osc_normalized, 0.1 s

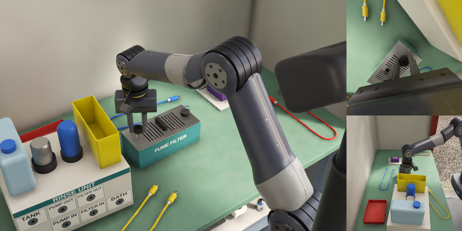R 588 32 127, 0 0 -100, 64 77 0, 25. Base. Camera -229 624 1037, 57 -50 -65, -67 -75 0

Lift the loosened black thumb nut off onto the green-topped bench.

[-0.088, -0.035, 0.005, -0.003, -0.001, -0.117, 1.00, 0.000, 0.000, 0.000]
